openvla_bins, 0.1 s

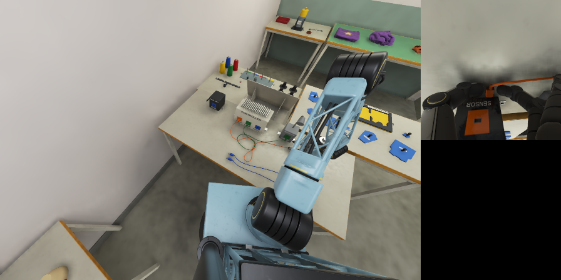R 707 109 1022, 15 21 97, -80 -56 24, 23, tips 0 -25 158, 30 125 157, 0 21 160, -30 123 159. Base. Camera 931, 0 -53 -85

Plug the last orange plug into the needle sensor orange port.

127 128 128 128 128 128 43 128 128 128 128 128 128 128 128 128 128 128 128 128 128 128
